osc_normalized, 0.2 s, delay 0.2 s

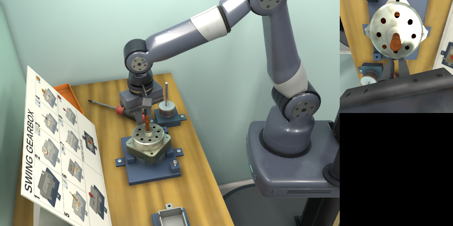R 504 67 83, -1 0 -100, 85 52 -1, 14. Base. Camera 417 885 791, 1 -77 -63, -100 0 -1

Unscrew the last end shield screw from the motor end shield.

[-0.009, -0.003, 0.000, 0.002, 0.001, -0.508, 0.75, 0.000, 0.000, 0.000]
